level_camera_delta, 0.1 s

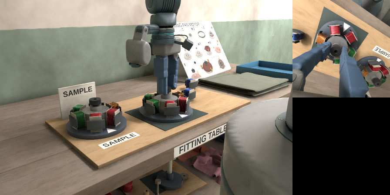R 47 202 708, 1 100 -2, -64 -1 -77, 29. Camera 292, 0 31 95, 100 1 0

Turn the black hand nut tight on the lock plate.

R494500507501559500491
